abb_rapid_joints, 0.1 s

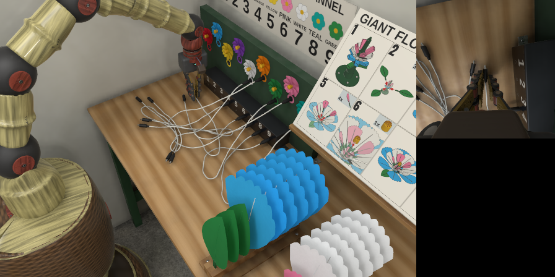R joints -17 20 32 74 3 52 -72, 645 198 35, 0 5 -100, 100 -6 0, 10. Torso joints 71. Camera 179 -831 919, 32 63 -71, 88 -48 -4
MoveAbsJ [-16.6,20.3,32.4,74.5,3.4,51.6,-72.2], vmax, fine, tool0;
g_MoveTo 10.3;
Set_torso [70.6];

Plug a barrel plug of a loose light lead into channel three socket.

MoveAbsJ [-15.8,15.3,31.8,77.8,2.8,53.3,-55.1], vmax, fine, tool0;
g_MoveTo 0.0;
